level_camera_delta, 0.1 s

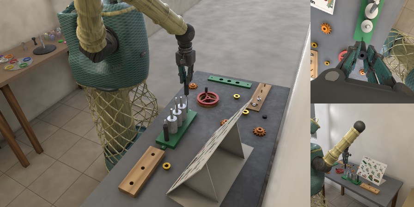R 92 625 1039, 0 100 1, -86 0 51, 19. Base. Camera 862, -6 59 81, 100 10 0

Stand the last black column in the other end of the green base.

R500504500500500500481 B500500500
